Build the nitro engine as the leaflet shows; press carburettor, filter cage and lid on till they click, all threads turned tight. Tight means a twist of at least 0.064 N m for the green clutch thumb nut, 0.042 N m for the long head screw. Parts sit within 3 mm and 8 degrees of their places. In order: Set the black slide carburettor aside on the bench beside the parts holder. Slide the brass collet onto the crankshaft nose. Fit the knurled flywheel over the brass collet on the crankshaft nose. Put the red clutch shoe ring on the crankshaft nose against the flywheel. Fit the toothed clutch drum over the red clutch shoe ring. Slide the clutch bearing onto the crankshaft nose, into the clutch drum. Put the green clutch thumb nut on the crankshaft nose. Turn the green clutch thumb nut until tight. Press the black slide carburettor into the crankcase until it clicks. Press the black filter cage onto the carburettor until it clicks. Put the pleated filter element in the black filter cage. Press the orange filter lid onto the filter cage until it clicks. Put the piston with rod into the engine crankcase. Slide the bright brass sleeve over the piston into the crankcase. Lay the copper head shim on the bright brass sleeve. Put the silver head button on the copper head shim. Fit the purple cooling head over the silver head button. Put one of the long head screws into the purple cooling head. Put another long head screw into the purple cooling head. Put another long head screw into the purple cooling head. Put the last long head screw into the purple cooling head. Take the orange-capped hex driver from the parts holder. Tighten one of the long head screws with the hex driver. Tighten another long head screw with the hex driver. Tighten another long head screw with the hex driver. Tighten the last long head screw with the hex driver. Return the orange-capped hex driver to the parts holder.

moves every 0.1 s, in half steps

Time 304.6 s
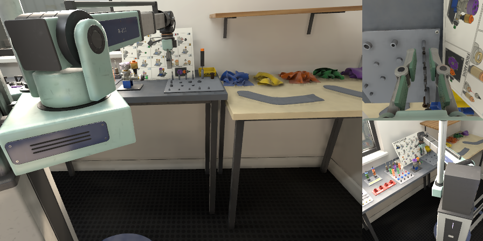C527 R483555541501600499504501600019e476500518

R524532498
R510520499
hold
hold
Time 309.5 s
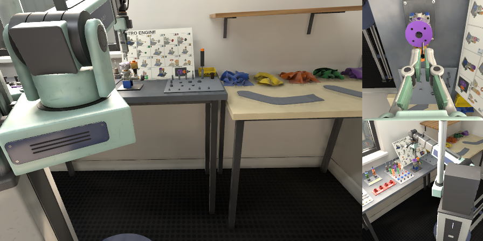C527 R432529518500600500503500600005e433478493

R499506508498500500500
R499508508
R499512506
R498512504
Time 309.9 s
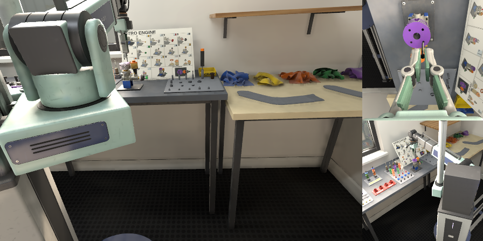C527 R432530519500600499503501600005e433479495

R500514502
R500516502
R500516500
R500516500
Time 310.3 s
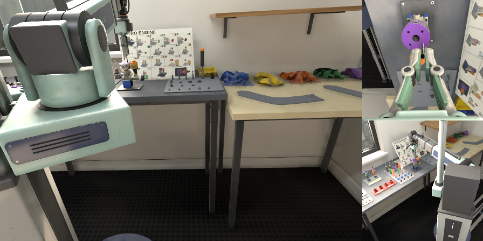C527 R432533519500600499503501600005e433481495

R500516500
R500516500
R500516500
R500514500
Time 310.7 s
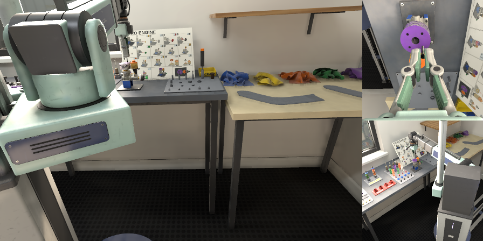C527 R432535519500600499503501600005e433483495

R500514500
R500516500
R500516500
R500516500
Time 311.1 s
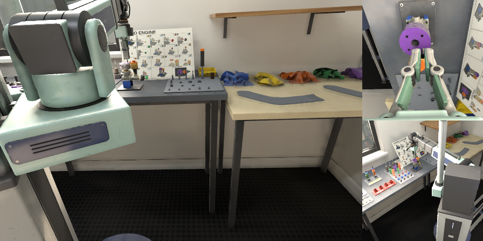C527 R432537519500600499503501600005e433485495

R500516500
R500516500
R500516500
R500516500
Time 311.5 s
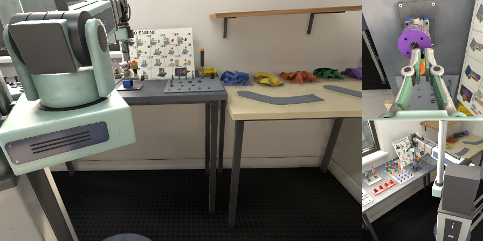C527 R432540519500600499503501600005e433487495

R500514500
R500510500
R500506500
hold
hold
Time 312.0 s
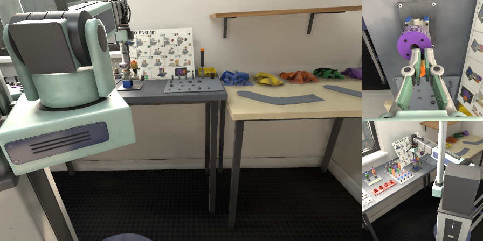C527 R432541519500600499503501600005e433488495

R500502500500500500510
R500502500500500500506
hold
hold
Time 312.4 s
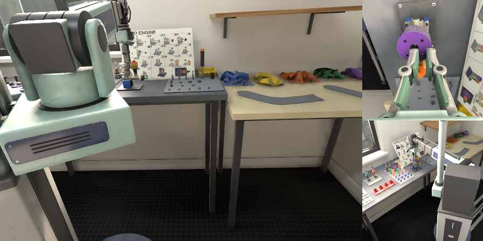C527 R432541519500600499503501600012e433488495

R500496500
R500490502
R508476503
R519462506
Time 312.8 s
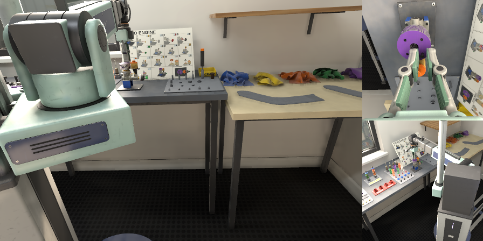C527 R432540519500600499503501600012e433487495

R544460516500500500507
R574472526
R606498537
R628524545
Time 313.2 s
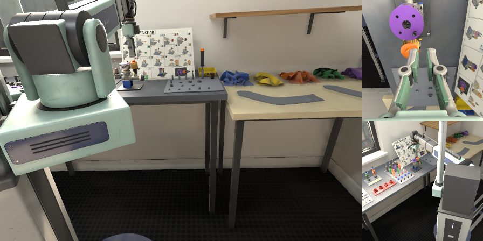C527 R442535522500600499503501600012e441483498

R643542552
R649552553
R653554553
R653556553
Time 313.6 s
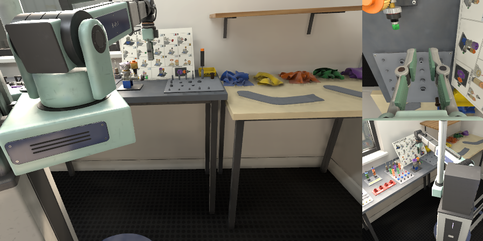C527 R464543530499600499503501600019e460489506

R651556553502500498500
R645558552
R628558545
R603558535
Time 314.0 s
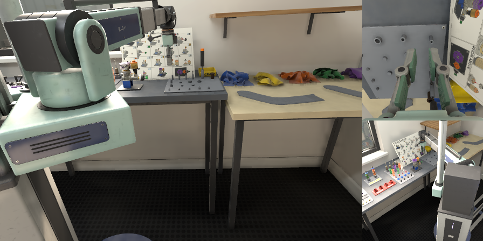C527 R486551538500600499503501600019e479496514

R572552524
R541542514
R519530506
hold
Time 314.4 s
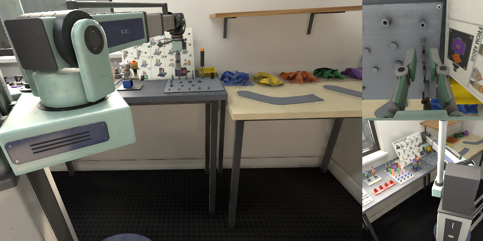C527 R495558541500600500503500600019e487502518

hold
hold
hold
R500506502
R500512502
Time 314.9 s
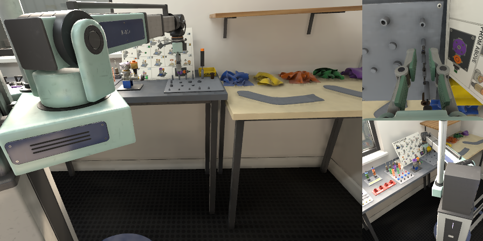C527 R496560541500600500503500600019e487503518

R498516502
R498516502
hold
R500506500500500500481
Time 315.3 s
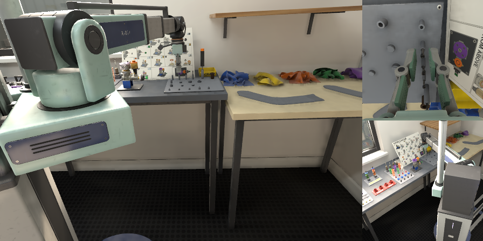C527 R495562541500600500503500600019e487505518

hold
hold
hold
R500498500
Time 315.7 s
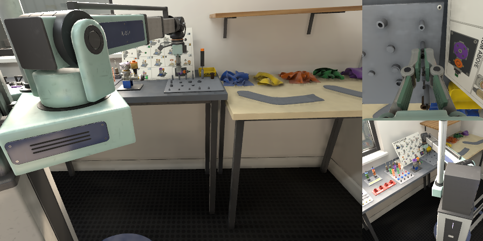C527 R495562541500600500503500600005e487506518

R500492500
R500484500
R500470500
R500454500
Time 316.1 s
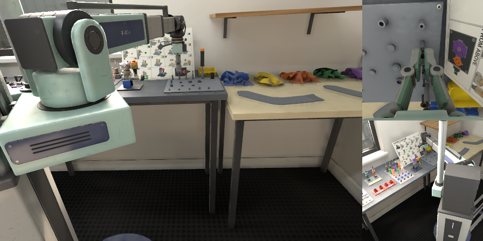C527 R495560541500600500503500600006e487504518

R500442500
R496434498
R479428492
R458426482
